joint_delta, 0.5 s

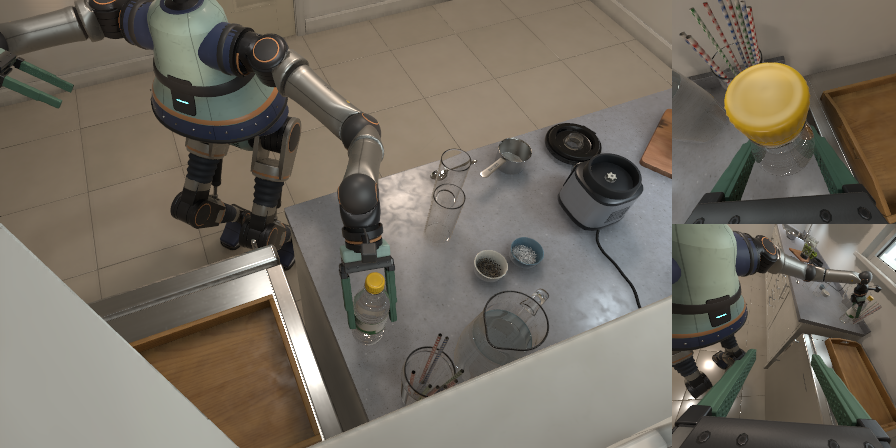R joints 90 40 -52 90 -44 92 -68, 381 -76 249, -28 77 -57, 77 54 35, 80. L joints 67 70 -32 64 -127 79 17, 524 678 115, 54 37 -76, 57 -82 1, 63. Torso joints 275. Camera 853 754 918, -50 -23 -83, -40 91 0

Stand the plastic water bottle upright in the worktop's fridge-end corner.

R499502501503501499500500 L489521506538509515523494
